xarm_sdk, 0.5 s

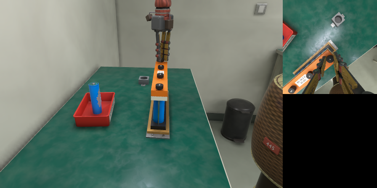R 447 -440 200, -1 0 -100, -85 -53 1, 23. Base. Camera 725 379 444, -19 -87 -45, -98 22 -1
arm.set_servo_cartesian([447.3, -439.8, 200.4, 179.4, 0.2, -58.2])
arm.set_gripper_position(151)
base.move(0.0, 0.0, 0.0)

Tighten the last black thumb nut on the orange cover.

arm.set_servo_cartesian([446.8, -440.7, 200.4, 179.8, 0.1, -93.3])
arm.set_gripper_position(90)
